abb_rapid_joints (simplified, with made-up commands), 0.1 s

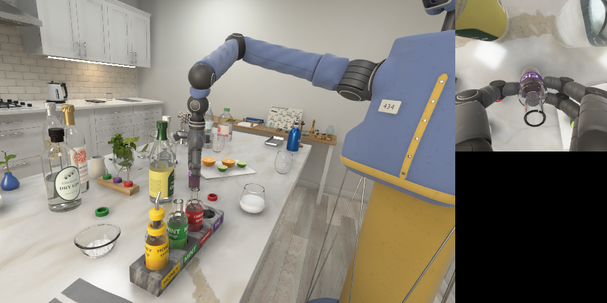R joints 115 57 -130 113 -70 4 -110, 667 -426 69, -1 -2 -100, -30 -95 3, 37, tips 0 -30 159, 15 29 160, -15 29 160. Torso joints 776. Base. Camera 967 364 423, -46 -84 -29, -88 46 9
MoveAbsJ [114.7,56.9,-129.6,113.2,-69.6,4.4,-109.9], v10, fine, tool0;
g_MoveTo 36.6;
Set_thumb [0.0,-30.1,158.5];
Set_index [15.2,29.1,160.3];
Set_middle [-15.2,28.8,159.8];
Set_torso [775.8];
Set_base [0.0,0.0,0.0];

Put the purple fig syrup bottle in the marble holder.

MoveAbsJ [115.6,57.1,-129.1,113.6,-70.5,5.1,-109.8], v40, fine, tool0;
g_MoveTo 21.8;
Set_thumb [0.0,-13.3,151.1];
Set_index [15.2,13.1,153.3];
Set_middle [-15.2,14.6,153.9];
